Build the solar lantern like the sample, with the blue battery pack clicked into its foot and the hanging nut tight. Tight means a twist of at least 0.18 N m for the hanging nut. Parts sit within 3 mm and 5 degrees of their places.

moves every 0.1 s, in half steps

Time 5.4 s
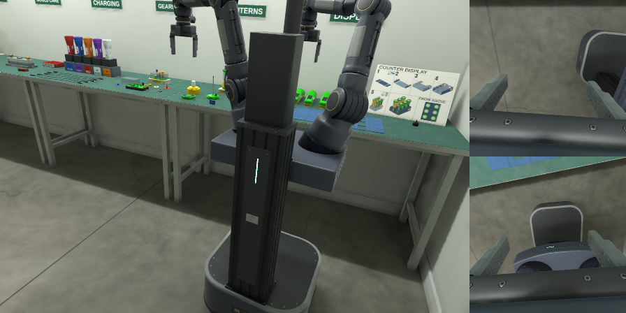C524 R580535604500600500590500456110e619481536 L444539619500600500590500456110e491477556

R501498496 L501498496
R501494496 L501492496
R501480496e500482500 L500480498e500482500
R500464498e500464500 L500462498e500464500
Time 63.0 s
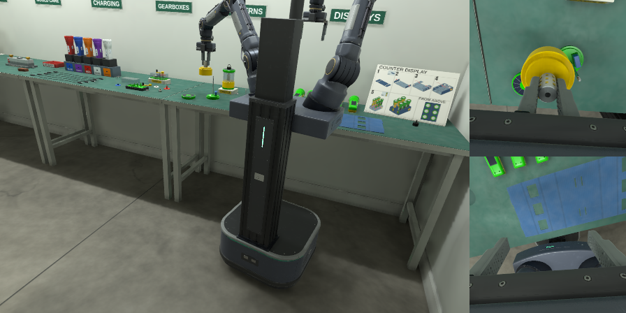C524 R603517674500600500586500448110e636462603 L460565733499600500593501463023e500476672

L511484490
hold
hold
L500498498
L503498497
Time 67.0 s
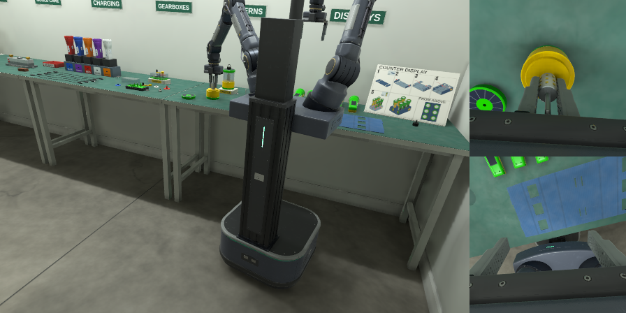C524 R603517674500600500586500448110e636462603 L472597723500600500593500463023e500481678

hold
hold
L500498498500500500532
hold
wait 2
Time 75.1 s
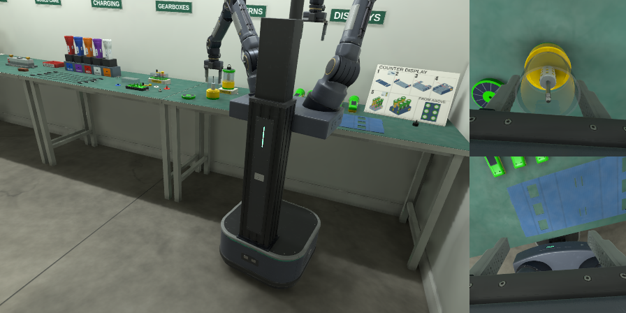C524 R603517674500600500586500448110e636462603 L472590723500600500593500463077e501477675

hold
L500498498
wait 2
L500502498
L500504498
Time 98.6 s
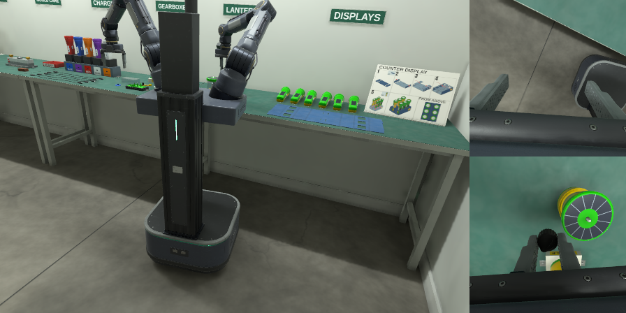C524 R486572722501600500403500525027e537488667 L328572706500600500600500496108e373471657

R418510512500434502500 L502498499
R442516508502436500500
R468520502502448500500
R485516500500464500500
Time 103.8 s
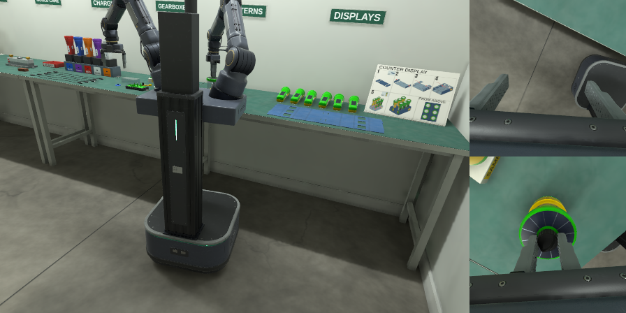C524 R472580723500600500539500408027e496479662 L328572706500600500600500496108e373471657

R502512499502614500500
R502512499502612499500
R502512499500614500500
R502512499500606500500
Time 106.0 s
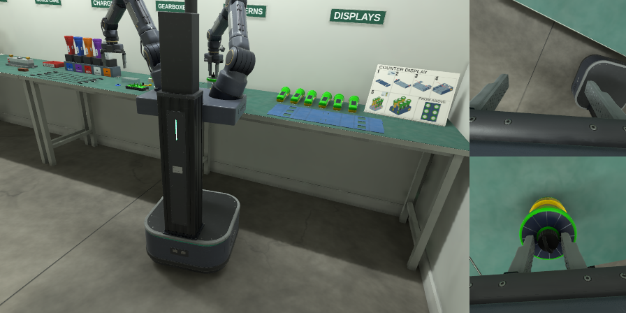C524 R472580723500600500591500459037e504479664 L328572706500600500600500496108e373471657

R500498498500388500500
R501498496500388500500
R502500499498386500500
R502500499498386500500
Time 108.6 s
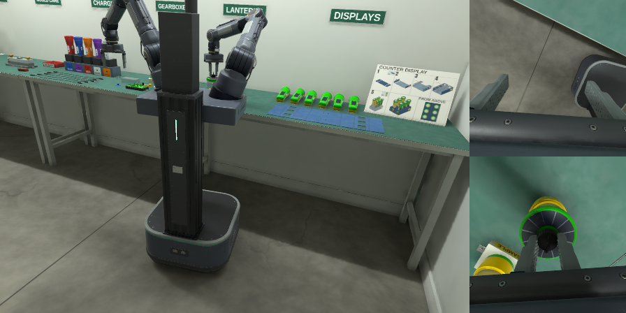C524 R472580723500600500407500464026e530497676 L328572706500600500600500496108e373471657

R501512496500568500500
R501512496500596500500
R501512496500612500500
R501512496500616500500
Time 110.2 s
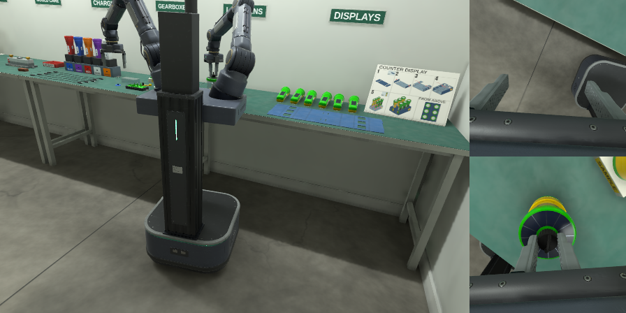C524 R472580723500600500585500553026e510482667 L328572706500600500600500496108e373471657

R500512498502614500500
R500512498500616500500
R500512498500616500500
R502512499500618500500
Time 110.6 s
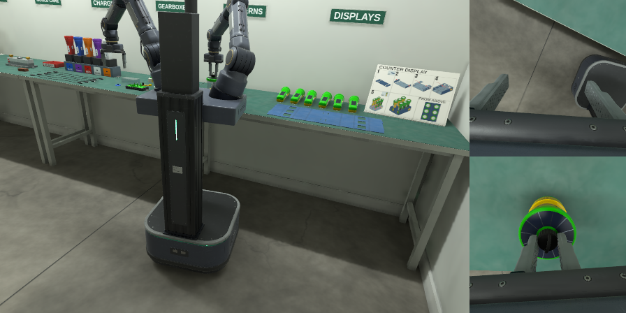C524 R472580723500600500594500467026e503480665 L328572706500600500600500496108e373471657

R502512499502618500500
R502512499502616500500
R502512499500614500500
R502512499500614500500e465504493
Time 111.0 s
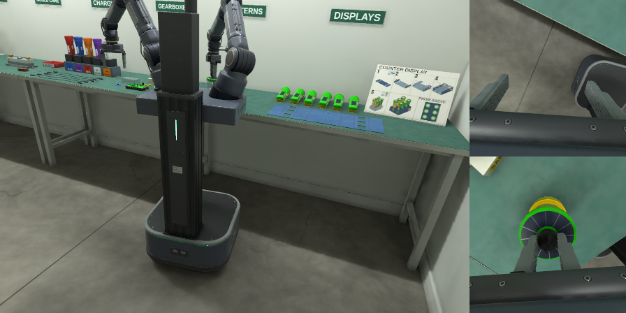C524 R472580723500600500550500413026e496479662 L328572706500600500600500496108e373471657

R502512499500616500500e463504493
R502512499500616500500e461506492
R503512497500616498500e457506491
R503512497500610498500
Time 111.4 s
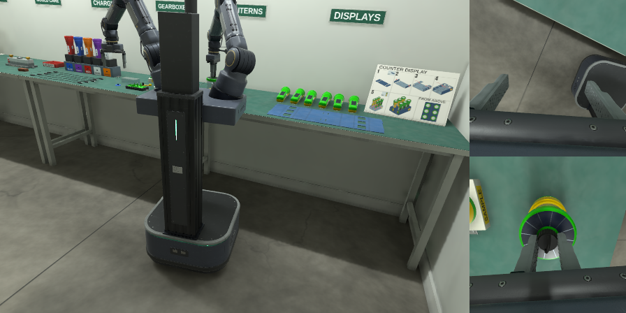C524 R472580723500600500463500407026e489479660 L328572706500600500600500496108e373471657

R503512497500572498500
R503512497500530500500
hold
hold
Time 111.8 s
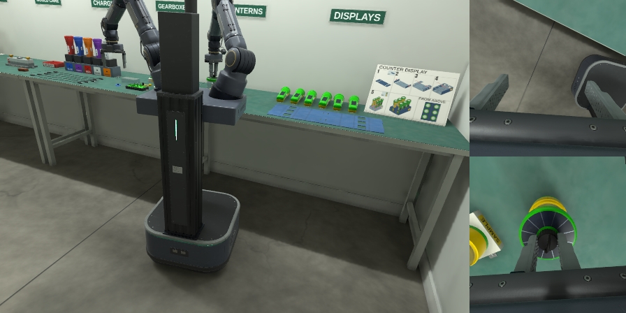C524 R472580724500600500436500423026e486479659 L328572706500600500600500496108e373471657

R503506497500502498511
R501500496500498500500
R501500496500484500500
R501500496500466500500
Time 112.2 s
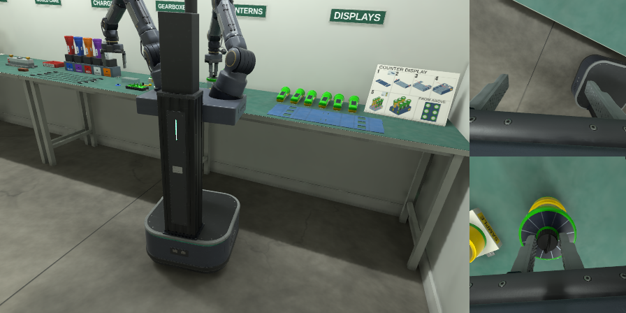C524 R472580723500600500441500419037e486479659 L328572706500600500600500496108e373471657

R503498497500434500500
R502498499500406500500
R502498499500388500500
R500500498500386500500
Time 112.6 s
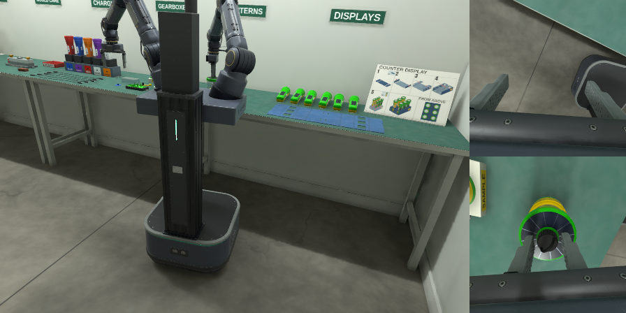C524 R472580723501600500494500400037e492478661 L328572706500600500600500496108e373471657

R500498498500388502500
R500498498500384502500
R502498499500386500500
R503500497500386500500
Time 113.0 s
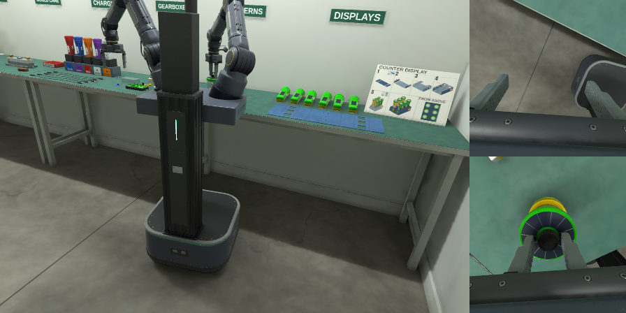C524 R472580723500600500567500426037e499479663 L328572706500600500600500496108e373471657

R501500496500386500500
R500498498500388500500
R500498498500384500500
R502498499500388500500
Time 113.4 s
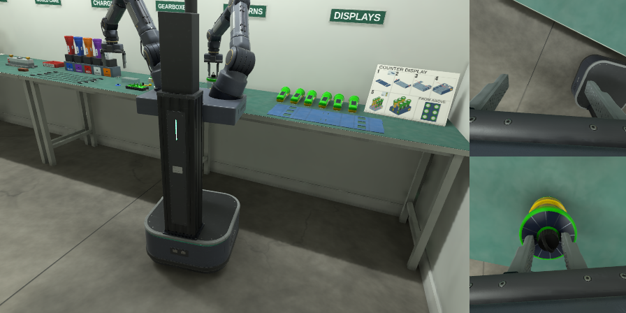C524 R472580723500600500600500508037e507480666 L328572706500600500600500496108e373471657

R502500499500388500500
R500500498500386500500
R500500498498388500500
R501498496500386500500
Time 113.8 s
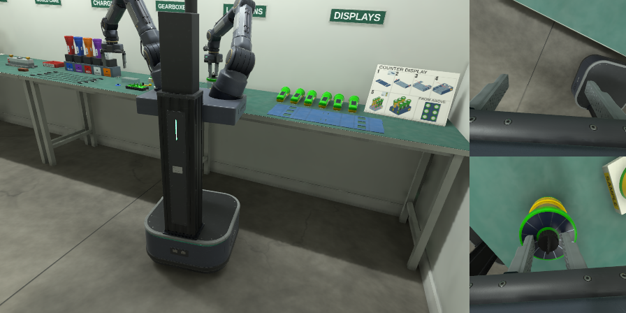C524 R472580723500600500571500570037e513483668 L328572706500600500600500496108e373471657

R502498499500384500500
R503500497500384500500
R500500498500386500500
R501500496500386500500
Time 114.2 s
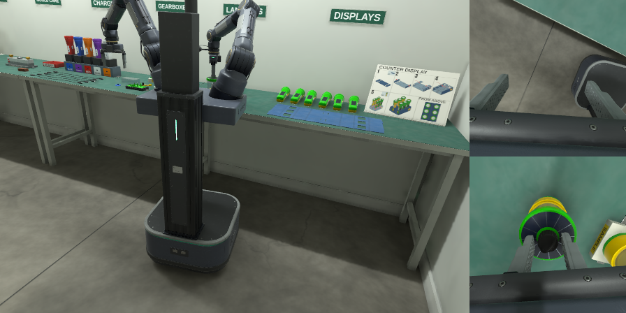C524 R472580723500600500488500599037e519486671 L328572706500600500600500496108e373471657

R500498498500386500500
R500498498500384500500
R502498499500384500500e527528515
R502500499500386500500
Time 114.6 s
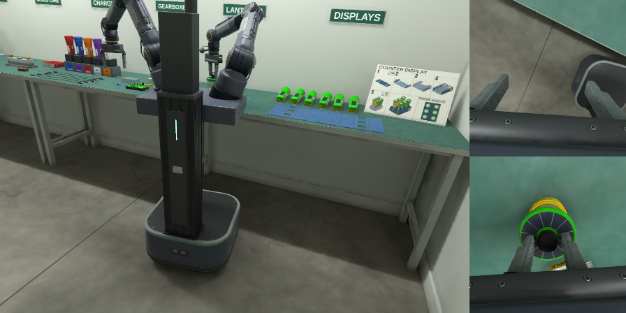C524 R472580723500600500426500567037e524491673 L328572706500600500600500496108e373471657

R502500499500388500500
R501498496500388500463
R501500496500386500500
R500500498500392500500
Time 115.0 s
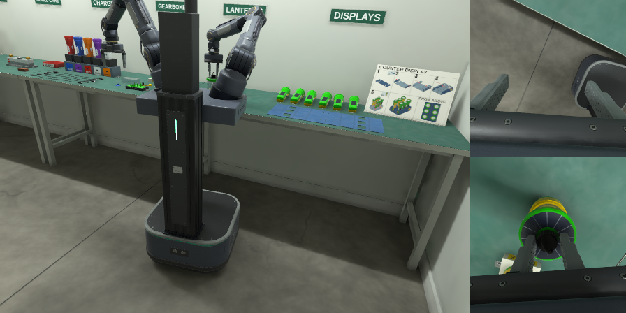C524 R472580723500600500400500494033e529495675 L328572706500600500600500496108e373471657

R500498498500428500500
R500498498
hold
hold
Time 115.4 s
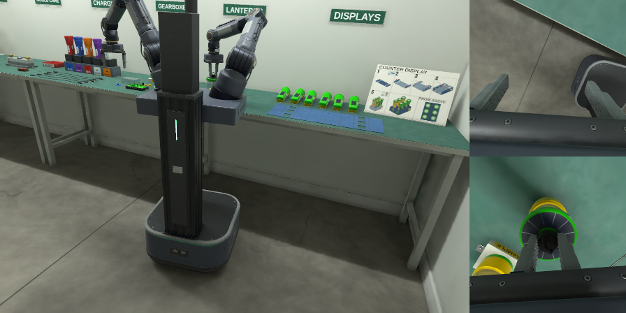C524 R472580723500600500407500463027e530497676 L328572706500600500600500496108e373471657

R501504496500516500500
R501508496500536500500
R501510496500568500500
R503510497500596500500e486492498
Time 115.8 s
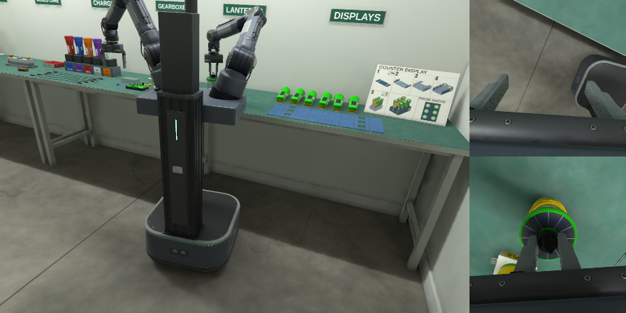C524 R472580723500600500400500496027e529495675 L328572706500600500600500496108e373471657

R501510496500610500500
R501510496500616500500
R501510496500618500500
R503510497500618500500
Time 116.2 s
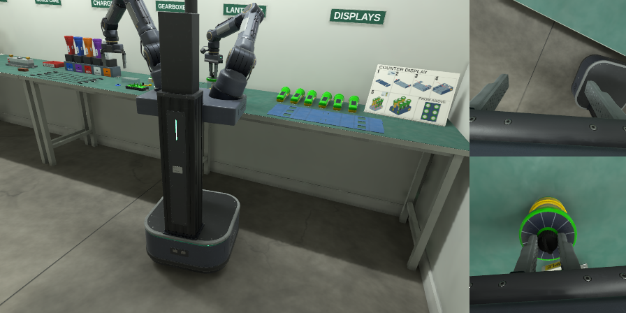C524 R472580723500600500427500569027e525492674 L328572706500600500600500496108e373471657

R503510497500616500500
R503510497500616500500
R503510497500616500500
R503510497500616500500
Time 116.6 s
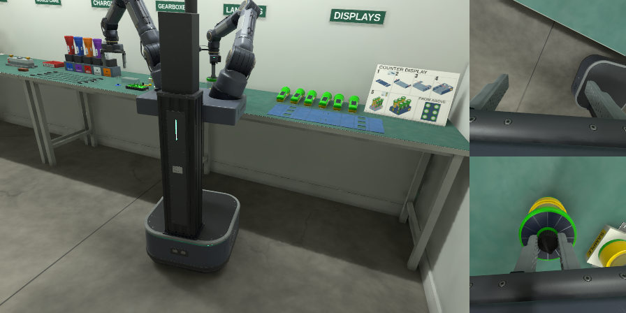C524 R472580724500600500500500600027e520487671 L328572706500600500600500496108e373471657

R503510495500616500500
R503510495500614500500
R503510495500616500500
R503510495500618500500
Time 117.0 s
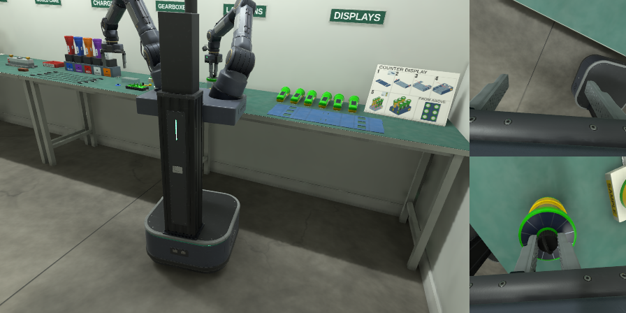C524 R472580724500600500571500570027e514484669 L328572706500600500600500496108e373471657

R503510495500618500500
R501510494500618500500
R501510494500618500500
R501510494498614500500e468496494
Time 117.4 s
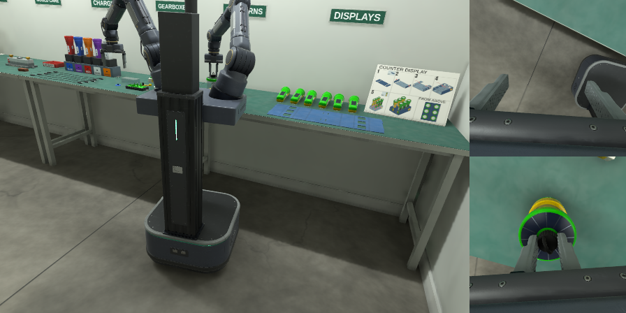C524 R472581724500600500600500496027e507481666 L328572706500600500600500496108e373471657

R501510494498618500500e468496494
R501510494500616500500
R501510494500614500500
R501510494500614500500
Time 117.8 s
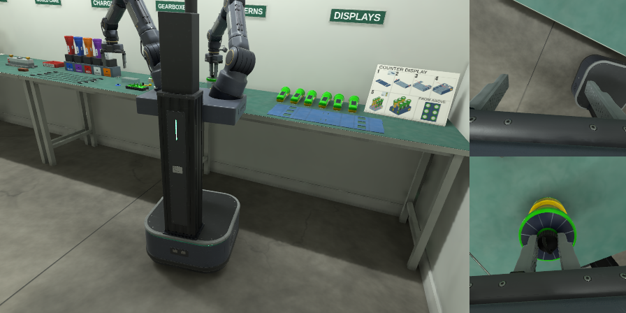C524 R472581724500600500574500433027e501479664 L328572706500600500600500496108e373471657

R501510494500616500500
R501510494500616500500
R501510494500618500500
R501510496500618500500
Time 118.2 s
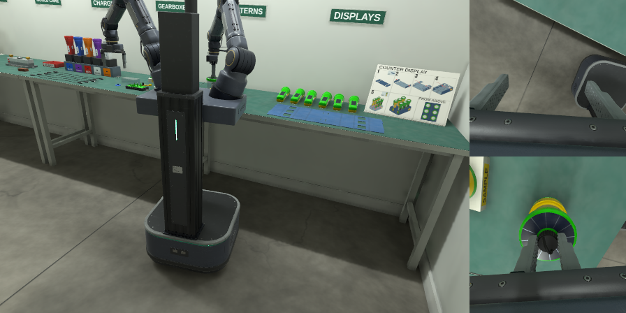C524 R472581724500600500492500400027e493478661 L328572706500600500600500496108e373471657

R501510496500616500500
R501510496500610500500
R501510496500572500500
R501510496500532500500
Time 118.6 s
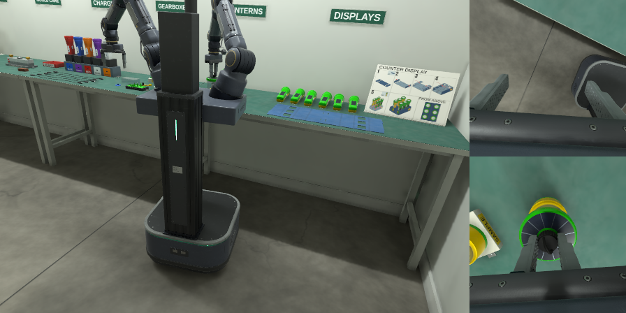C524 R472581723500600500436500423027e485479659 L328572706500600500600500496108e373471657

hold
hold
R501504496500500500510
R501498496500498500500
R501498496500486500500
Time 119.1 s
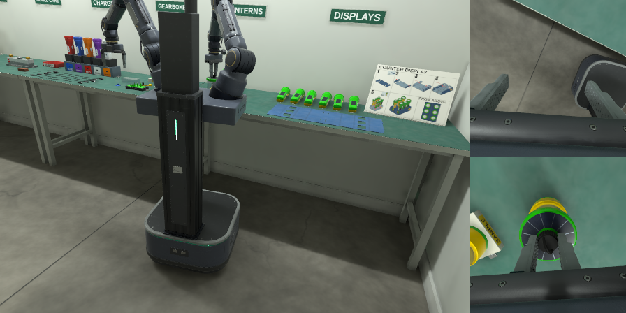C524 R472581723500600500437500423029e485479659 L328572706500600500600500496108e373471657

R501498496500466500500
R501498496500434500500
R502498499500404500500
R502498499500390500500
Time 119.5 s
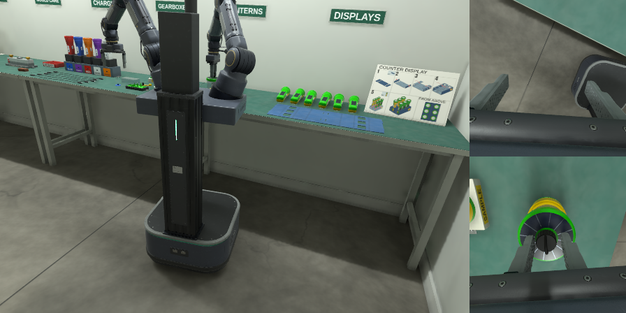C524 R472581723500600500483500401037e489478660 L328572706500600500600500496108e373471657

R502498499500386500500
R500498498500386500500
R500498498500386500500
R500500498500388500500
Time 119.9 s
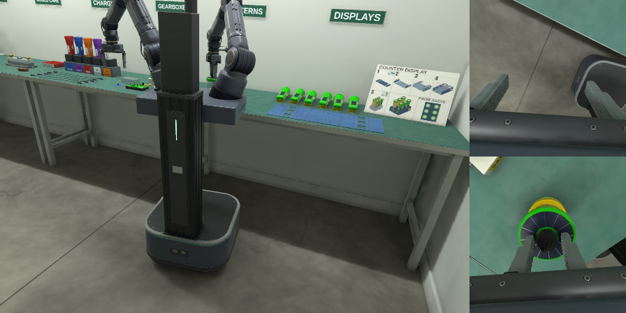C524 R472580723500600500551500414037e497478662 L328572706500600500600500496108e373471657

R501500496500386500500
R502500499498386500500
R502498499498386500500
R502498499500386500500
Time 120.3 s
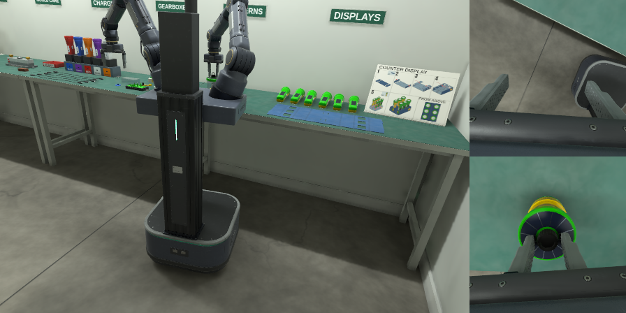C524 R472581723501600500597499478037e504480665 L328572706500600500600500496108e373471657

R501498496500386502500
R501500496500386502500
R502500499500388500500
R502500499500384500500
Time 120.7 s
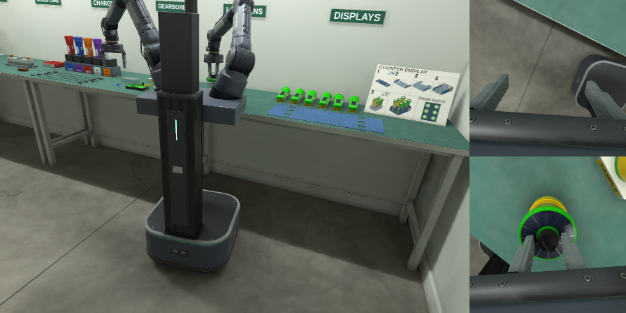C524 R472581723500600500577500563037e511482668 L328572706500600500600500496108e373471657

R500498498500384500500e535522517
R500498498500386500500
R501500496500388500500
R501500496500386500500
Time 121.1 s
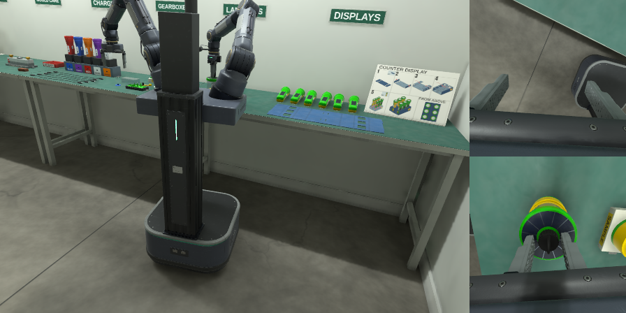C524 R472581723500600500507500600037e518486670 L328572706500600500600500496108e373471657

R501500496500384500500
R502498499500386500500
R502498499500386500500
R500498498500386500500
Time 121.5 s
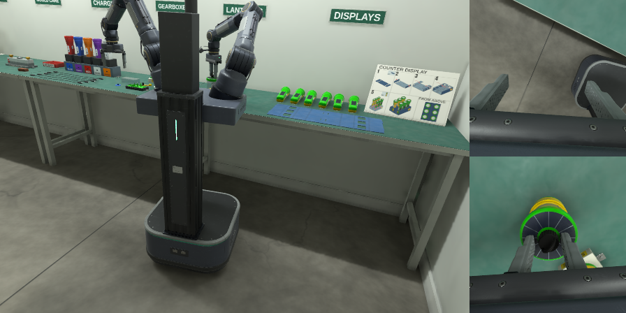C524 R472580723500600500441500581037e523490673 L328572706500600500600500496108e373471657

R500500498500386500500
R502500499500384500500
R502498499500386500463
R500498498500384500500
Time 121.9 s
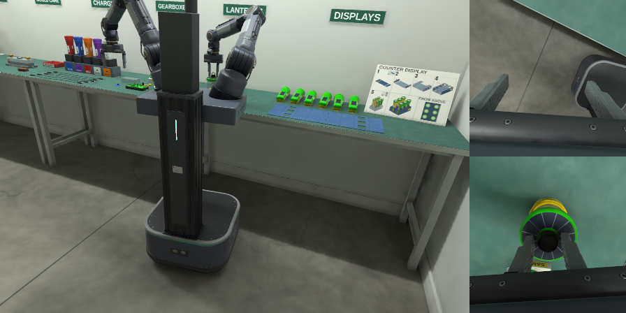C524 R472580723500600500400500503035e527494675 L328572706500600500600500496108e373471657

R500498498500396500500
R500500498500430502500
hold
hold
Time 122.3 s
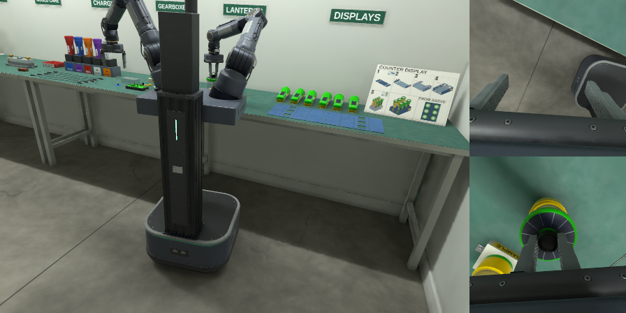C524 R472580724500600500407500463026e530497676 L328572706500600500600500496108e373471657

R501500496500500500500
hold
hold
R501506496500516500500e501508504
R501510496500536500500
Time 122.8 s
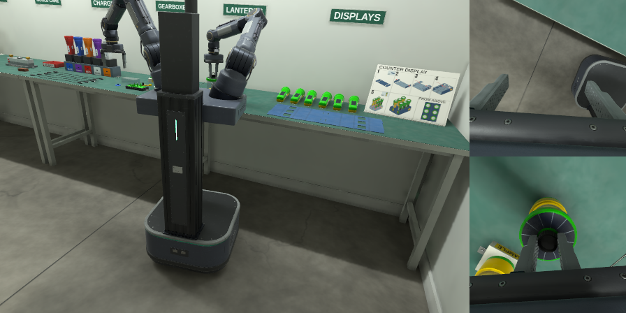C524 R472580723500600500406500466026e530497676 L328572706500600500600500496108e373471657

R503512497500568500500
R503512497500596500500
R503512497500612500500
R503512497500616500500
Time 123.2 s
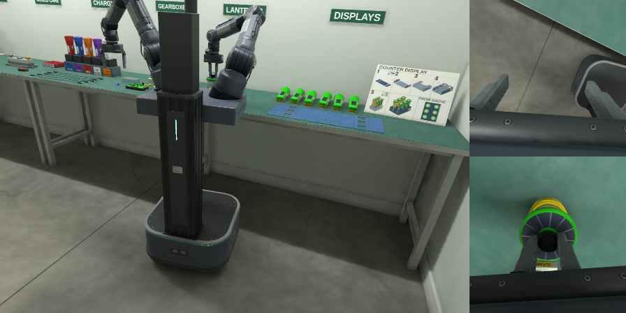C524 R472581724500600500406500535026e527494675 L328572706500600500600500496108e373471657

R503512497500616500500
R503512497500616500500
R503512495500616500500
R505512495500616500500
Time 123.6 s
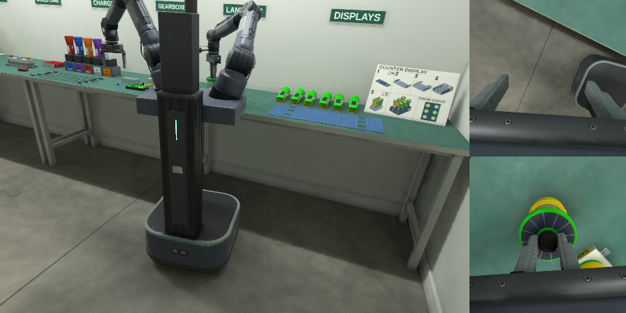C524 R472581724500600501450500587026e522489672 L328572706500600500600500496108e373471657

R505512495500618500500
R505512495498616500500
R505512495498616500500
R503512495500618500500e475490494
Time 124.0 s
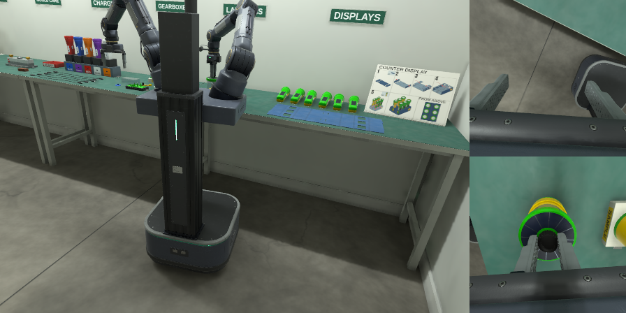C524 R472581724500600500538500592026e516485670 L328572706500600500600500496108e373471657

R504512493500616500500
R504512493498616500500
R504512493498618500500
R504512493498616500500
